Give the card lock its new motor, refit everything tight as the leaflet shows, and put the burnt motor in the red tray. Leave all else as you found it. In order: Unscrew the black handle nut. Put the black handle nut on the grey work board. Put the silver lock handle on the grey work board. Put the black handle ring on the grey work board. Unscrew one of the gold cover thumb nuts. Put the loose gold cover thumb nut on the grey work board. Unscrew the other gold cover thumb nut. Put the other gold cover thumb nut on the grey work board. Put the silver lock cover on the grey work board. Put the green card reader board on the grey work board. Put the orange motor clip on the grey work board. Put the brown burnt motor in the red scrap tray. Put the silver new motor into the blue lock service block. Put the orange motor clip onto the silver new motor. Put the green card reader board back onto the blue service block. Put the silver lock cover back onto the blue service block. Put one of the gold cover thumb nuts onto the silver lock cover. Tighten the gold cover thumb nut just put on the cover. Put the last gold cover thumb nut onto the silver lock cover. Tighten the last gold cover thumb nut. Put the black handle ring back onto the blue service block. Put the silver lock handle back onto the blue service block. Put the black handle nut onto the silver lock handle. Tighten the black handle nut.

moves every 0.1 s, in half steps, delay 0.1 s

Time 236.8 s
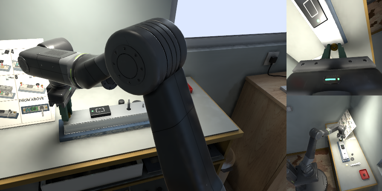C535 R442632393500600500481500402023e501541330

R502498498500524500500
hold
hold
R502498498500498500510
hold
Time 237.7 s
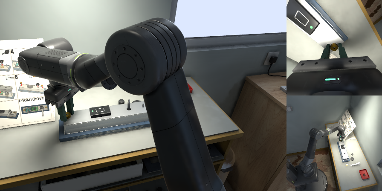C535 R442632393500600500462500407033e501541330

R502498498500492500500
R502498498500452500500
R502498498500408500500
R502498498500388502500
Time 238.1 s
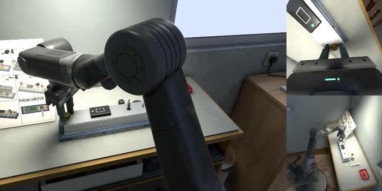C535 R442632393501600500477500403033e501541330

R502498500500384502500
R504496500500382500500
R504498498500382500500
R502498498500384500500
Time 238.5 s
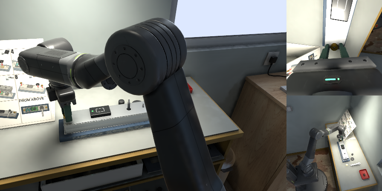C535 R442631393500600500560500420033e501541330

R502498498500384500500
R502498498500384500500
R502498498500384500500
R502498498500384500500
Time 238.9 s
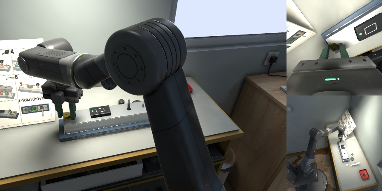C535 R442632393500600500600500497033e501541330

R502498498500384500500
R504498498500384500500
R504498498500384500500
R502498500500384500500
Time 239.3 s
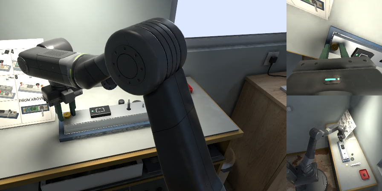C535 R442632393500600500565500576033e501541329

R502498500500384500500
R502498498500384500500
R502498498500382500500
R502498498500382500500
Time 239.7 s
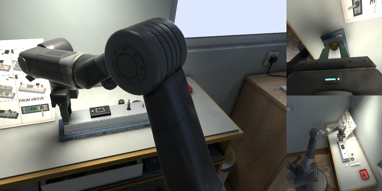C535 R442632393500600500482500598033e501541330

R502498498500384500500
R502498498500384500500
R502498498500384502500
R502498498500384502500
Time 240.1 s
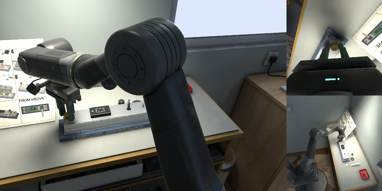C535 R442632393500600500407500538033e501541330

R504496498500384500500
R502498498500384500500
R502498500500392500500
R502498500500432500500
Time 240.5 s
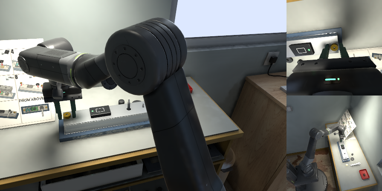C535 R442632393500600499408500462033e501541330

hold
hold
R502498498502500502500
hold
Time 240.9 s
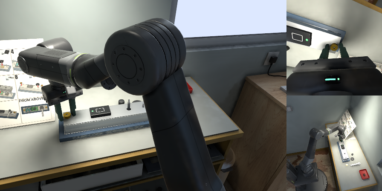C535 R442632393501600499423500436033e501541330

hold
R504498498500500500467
hold
hold
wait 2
